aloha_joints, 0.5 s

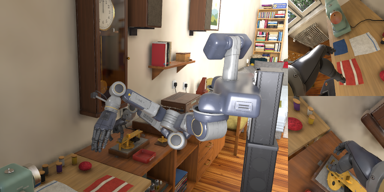R joints -27 47 35 75 -20 -78 -11, 638 -143 102, 0 0 -100, 100 3 0, 46, tips 20 15 125, 24 76 125, 7 76 125, -10 40 66, -22 39 60. L joints -46 77 56 81 -95 -100 59, 532 211 248, 12 -11 -99, 3 -99 11, 96, tips 15 12 123, 21 -106 124, 4 -106 125, -13 -107 122, -28 -104 102. Torso joints 517. Base. Camera -1 1127 709, 34 -91 -24, -94 -35 2
[-0.796, 1.340, 0.977, 1.417, -1.653, -1.746, 1.034, 1.00, 0.015, 0.012, 0.123, 0.021, -0.106, 0.124, 0.004, -0.106, 0.125, -0.013, -0.107, 0.122, -0.028, -0.104, 0.102, -0.474, 0.825, 0.615, 1.314, -0.348, -1.354, -0.200, 0.48, 0.020, 0.015, 0.125, 0.024, 0.076, 0.125, 0.007, 0.076, 0.125, -0.010, 0.040, 0.066, -0.022, 0.039, 0.060, 0.517, 0.000, 0.000, 0.000]

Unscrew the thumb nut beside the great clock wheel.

[-0.796, 1.339, 0.978, 1.415, -1.652, -1.745, 1.035, 1.00, 0.015, 0.012, 0.123, 0.021, -0.106, 0.124, 0.004, -0.106, 0.125, -0.013, -0.107, 0.122, -0.028, -0.104, 0.102, -0.507, 0.776, 0.646, 1.413, -0.347, -1.395, -0.213, 0.46, 0.014, 0.017, 0.125, 0.024, 0.076, 0.125, 0.007, 0.076, 0.125, -0.010, 0.040, 0.066, -0.021, 0.039, 0.059, 0.517, 0.000, 0.000, 0.000]
